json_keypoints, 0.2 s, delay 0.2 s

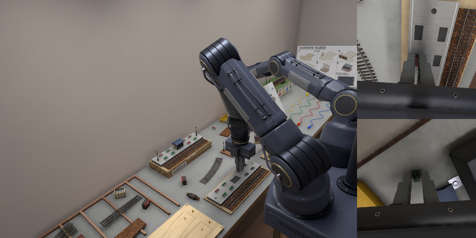R 667 -422 21, 13 -5 -99, -40 -92 0, 16. L 353 35 36, 0 0 -100, -100 -4 0, 5. Base. Camera -145 753 720, 68 -57 -46, -68 -73 -10
{"right": {"points": [651.6, -415.8, 139.9, 674.4, -405.5, 21.1, 660.0, -438.6, 21.0]}, "left": {"points": [353.0, 34.6, 155.9, 340.3, 34.4, 35.9, 365.6, 35.4, 35.8]}, "base": [0.0, 0.0, 0.000]}

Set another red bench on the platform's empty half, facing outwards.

{"right": {"points": [651.4, -416.2, 137.8, 674.2, -405.9, 19.1, 659.8, -439.0, 19.0]}, "left": {"points": [352.8, 35.0, 152.5, 336.1, 34.7, 32.5, 369.3, 36.0, 32.5]}, "base": [-0.1, 0.1, 0.000]}
